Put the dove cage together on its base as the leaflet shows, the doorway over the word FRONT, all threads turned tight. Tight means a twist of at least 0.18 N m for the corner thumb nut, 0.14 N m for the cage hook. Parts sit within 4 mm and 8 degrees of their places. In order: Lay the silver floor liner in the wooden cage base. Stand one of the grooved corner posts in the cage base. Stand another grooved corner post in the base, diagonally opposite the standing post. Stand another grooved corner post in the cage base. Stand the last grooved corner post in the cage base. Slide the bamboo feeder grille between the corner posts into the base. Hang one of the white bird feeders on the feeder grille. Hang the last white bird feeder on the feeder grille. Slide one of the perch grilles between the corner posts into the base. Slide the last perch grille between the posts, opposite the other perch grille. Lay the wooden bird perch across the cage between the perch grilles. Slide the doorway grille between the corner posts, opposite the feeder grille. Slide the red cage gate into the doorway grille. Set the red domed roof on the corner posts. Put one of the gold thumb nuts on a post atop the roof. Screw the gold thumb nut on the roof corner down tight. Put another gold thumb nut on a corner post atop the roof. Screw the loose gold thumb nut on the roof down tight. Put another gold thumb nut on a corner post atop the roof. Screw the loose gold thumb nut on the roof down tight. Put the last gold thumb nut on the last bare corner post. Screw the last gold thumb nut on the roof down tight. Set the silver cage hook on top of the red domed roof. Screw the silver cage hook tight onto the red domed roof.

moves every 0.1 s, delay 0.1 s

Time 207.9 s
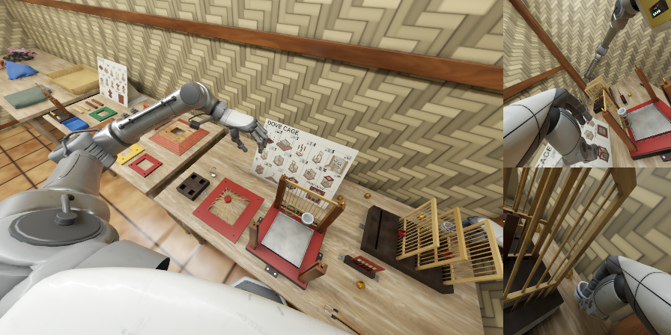C550 R703669303501598519504481598000t517542634i518558635m507548568r489546560e650579219 L500603351533594490410534527044t514480634i525419636m506419635r489418631e388582322

R498451500t501513496
R496451500t501513496
R494453501t501513496e504464491
R490455503t501514495e502463492
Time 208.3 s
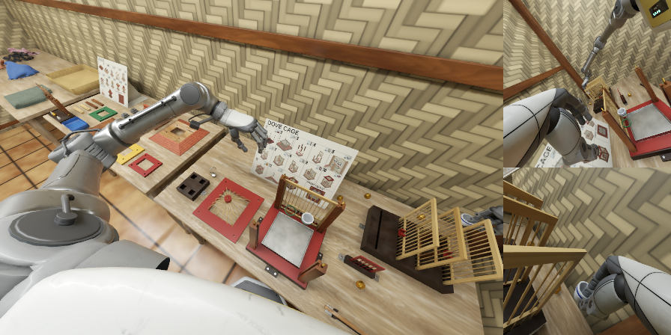C550 R702649304501598519504481598000t517542634i518558635m507548568r489546560e654563212 L500603351533594490410534527044t514480634i525419636m506419635r489418631e389582322

R485456504t501514495e501465493
R479459505t501514495
R475461507t501513495
R471462509t501513495
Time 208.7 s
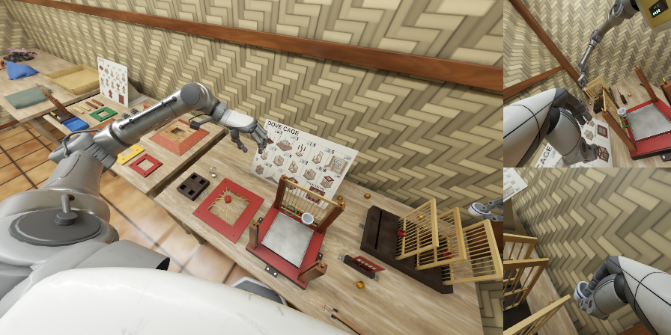C550 R695631306501598519504481598000t517542634i518558635m507548568r489546560e654547207 L500603351533594490410534527044t514480634i525419636m506419635r489418631e389582322

R467465510t501513495
R466468510t501513495
R467470510t501513495
R472475508t501513495
